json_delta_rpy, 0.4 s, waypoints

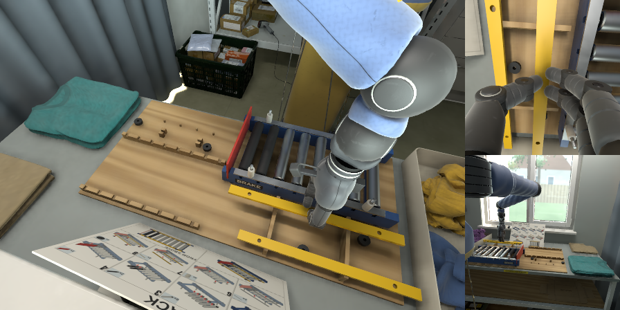R 840 -92 127, 1 0 -100, -100 8 -1, 2, tips 0 -11 176, 15 13 178, -15 13 178. Base. Camera 1105 -225 653, -57 -14 -81, -25 97 0

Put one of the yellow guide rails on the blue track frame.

{"arm": {"position": {"x": -55.7, "y": -12.3, "z": 33.2}, "rotation": {"roll": -0.2, "pitch": 0.2, "yaw": 0.0}, "grip": 0.00, "thumb": {"thumb_x": 0.0, "thumb_y": 19.0, "thumb_z": -10.0}, "index": {"index_x": 0.0, "index_y": -16.2, "index_z": -6.9}, "middle": {"middle_x": 0.0, "middle_y": -16.2, "middle_z": -6.9}}}
